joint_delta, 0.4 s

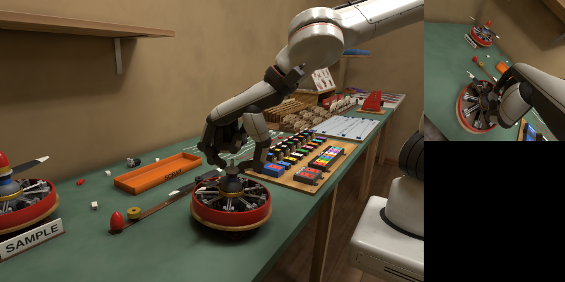R joints -56 -8 117 -48 55 45, 399 377 107, 0 -1 -100, 97 25 -1, 11, tips 25 43 154, 25 89 156, 9 62 99, -14 57 89, -30 57 80. Torso joints 327. Base. Camera 111 821 334, 59 -76 -29, -79 -62 1

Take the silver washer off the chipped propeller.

R501494483504522476489t500503499i500496499m500500494r500501495l500501496
